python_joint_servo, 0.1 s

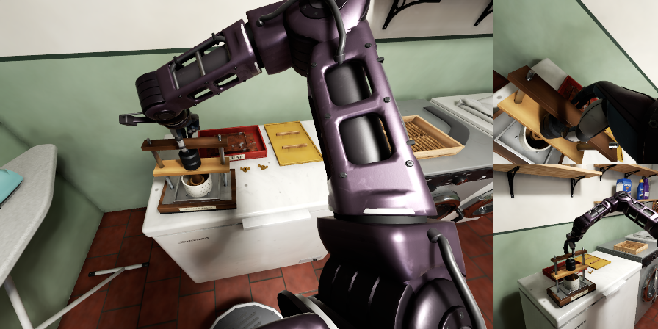R joints 127 23 -128 104 81 -68 103, 546 -93 248, 0 0 -100, 90 -43 0, 44, tips 12 11 105, 20 68 105, 5 67 105, -8 34 54, -18 33 49. Torso joints 699. Base. Head -30 46. Camera 121 -42 571, 59 -35 -73, -50 -86 0
arm.servo_j([2.217, 0.410, -2.231, 1.806, 1.406, -1.193, 1.803])
arm.gripper.move(0.044)
arm.move_thumb(0.012, 0.011, 0.105)
arm.move_index(0.020, 0.068, 0.105)
arm.move_middle(0.005, 0.067, 0.105)
arm.move_ring(-0.008, 0.034, 0.054)
arm.move_little(-0.018, 0.033, 0.049)
torso.move(0.699)
base.move(0.000, 0.000, 0.000)
head.move(-0.528, 0.811)

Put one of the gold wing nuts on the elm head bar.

arm.servo_j([2.248, 0.410, -2.229, 1.796, 1.442, -1.198, 1.773])
arm.move_ring(-0.008, 0.034, 0.055)
arm.move_little(-0.018, 0.033, 0.050)
torso.move(0.700)
